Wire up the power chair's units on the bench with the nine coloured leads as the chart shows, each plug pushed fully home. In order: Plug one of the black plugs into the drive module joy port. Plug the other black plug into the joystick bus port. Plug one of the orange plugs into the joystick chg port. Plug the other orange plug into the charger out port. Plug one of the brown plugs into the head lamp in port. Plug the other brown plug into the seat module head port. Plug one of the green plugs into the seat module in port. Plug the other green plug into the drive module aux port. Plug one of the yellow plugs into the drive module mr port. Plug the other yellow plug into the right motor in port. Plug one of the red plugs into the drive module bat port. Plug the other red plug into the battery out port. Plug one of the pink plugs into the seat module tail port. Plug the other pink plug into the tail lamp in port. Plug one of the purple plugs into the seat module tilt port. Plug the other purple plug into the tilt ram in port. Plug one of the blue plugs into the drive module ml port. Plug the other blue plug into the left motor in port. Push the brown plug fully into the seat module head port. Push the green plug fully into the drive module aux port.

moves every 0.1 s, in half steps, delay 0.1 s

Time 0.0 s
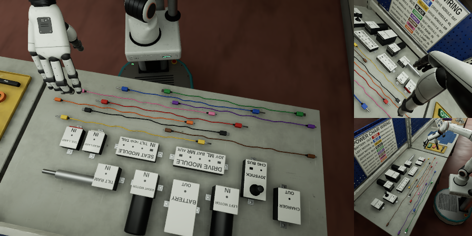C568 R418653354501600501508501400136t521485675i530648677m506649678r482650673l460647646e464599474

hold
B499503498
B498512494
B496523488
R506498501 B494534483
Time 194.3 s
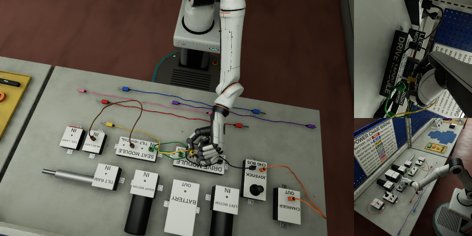C568 R511715297417540461543500409003t525549654i526582657m509564589r486560580l469559572e537607419

hold
hold
R500498502
R500498502500498500500
R501496506500488500500
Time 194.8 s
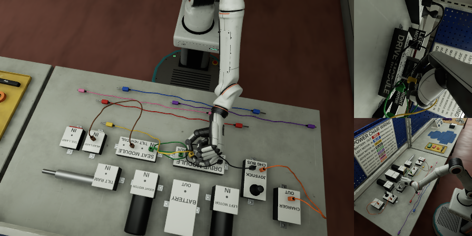C568 R511715296417540461543500410003t525549654i526582657m509564589r486560580l469559572e537607419

R503494513500478498500
R504494519498468498500
R504498519500464498500
R503500517500462498500
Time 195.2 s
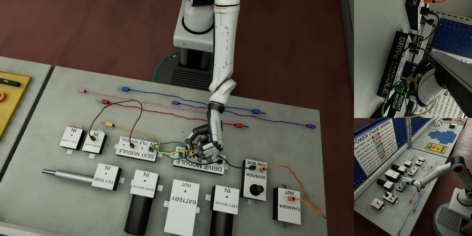C568 R513714298426541446559500419003t525549654i526582657m509564589r486560580l469559572e532602424

R501500516500462498500
R499502514502462498500
R498500510502462498500
R494502507500462498500
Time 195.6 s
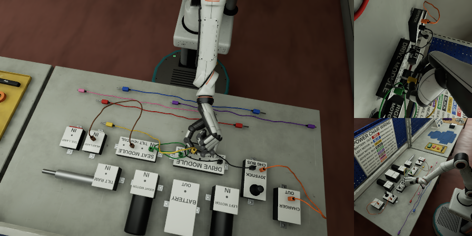C568 R514714299444541428579500439003t525549654i526582657m509564589r486560580l469559572e525600427

R493502505500462498500
R491502502502464498500
R490502500502468498500
R489502494502480498500
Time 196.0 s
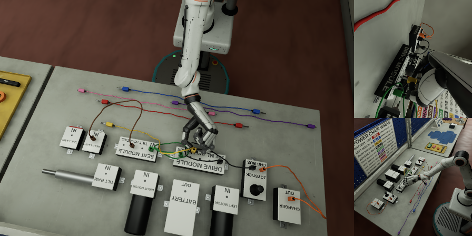C568 R515715299466542416593500462003t525549654i526582657m509564589r486560580l469559572e517602426

R488500487
R489498485
R488498487
hold
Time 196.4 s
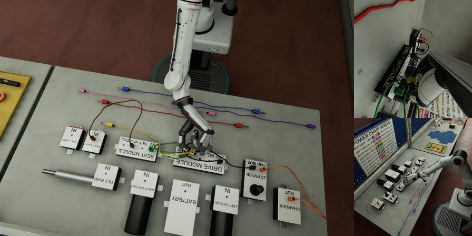C568 R513715296471543414595499468003t524549654i526582657m509564589r486560580l469559572e515604424

R498498500
hold
hold
hold
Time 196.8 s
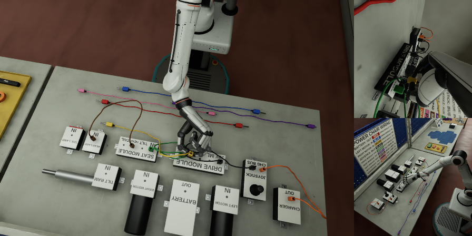C568 R512715295471543414595499468003t524549654i526582657m509564589r486560580l469559572e515604424

R502492500490504498500
R502488498482508496500
R502490500488506498500
hold
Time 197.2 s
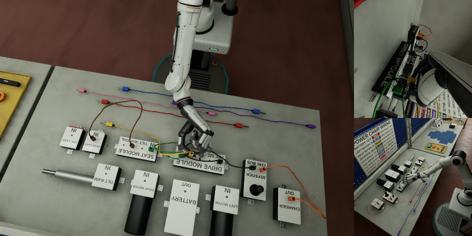C568 R512714295468537413593495464003t524549654i526582657m509564589r486560580l469559572e516604423

hold
hold
R498504502502500500500
R498508502505500503500
R500508502505500503500
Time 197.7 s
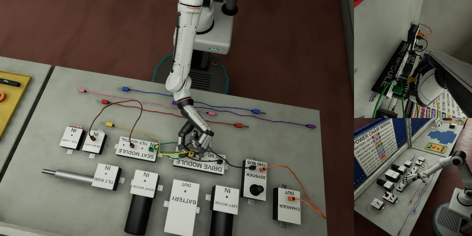C568 R512715295468538413593497464003t524549654i526582657m509564589r486560580l469559572e516604423

R500508502
R500510502
R500510502
hold
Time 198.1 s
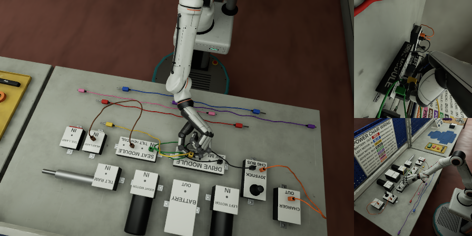C568 R512717295468539414593498464003t524549654i526582657m509564589r486560580l469559572e516605421

R500500502
hold
hold
R498502502
R498506502
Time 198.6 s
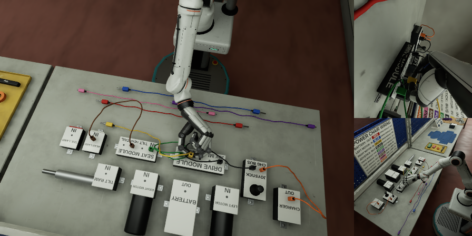C568 R512718295468539414593498464003t524549654i526582657m509564589r486560580l469559572e515606421

R498508502
R498510502500500498500
R497512503
R497514503499500496500
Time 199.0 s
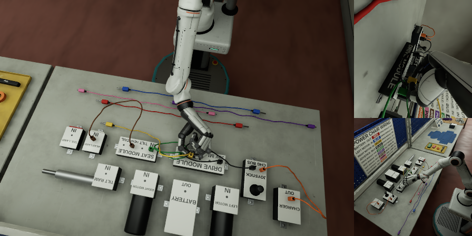C568 R512719295468539414593497464003t523549654i526582657m509564589r486560580l469559572e515606420

R496516501497500493500
R494518501497500493500
R494522501497500493500
R494526501499500494500
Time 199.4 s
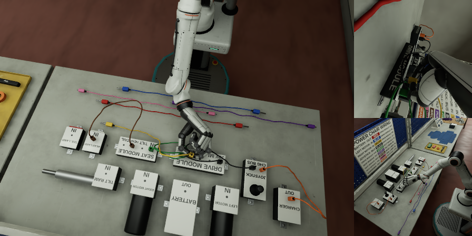C568 R512720295469538413593492464002t521550653i526583657m509564589r486560580l469559572e514608418

R494528501
R494530499
R494530499
R494532499500498498500
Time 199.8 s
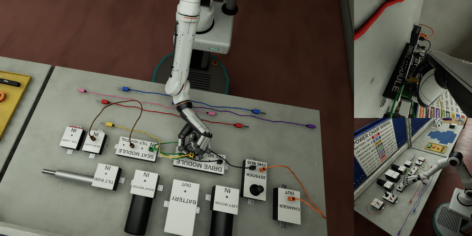C568 R512721295470538413593491464002t519550653i526583658m509564589r486560580l469559572e514609417

R494530499
R494528499
hold
hold
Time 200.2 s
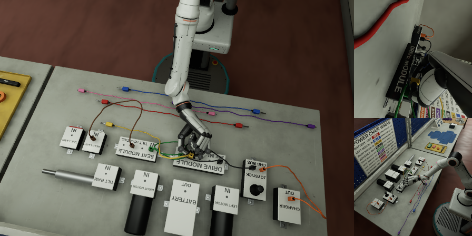C568 R512723295470538412593491464002t519551652i526583658m509564589r486560580l469559572e513610416

hold
R496522499
R496520499r500501500
R498510500500500500500t507510497i502487493m500499504r500500502l501499502
R500502502t506501500i501497497m500499508r500498509l501499505
R500500502t505495502i500504499m500498514r500498507l502496508
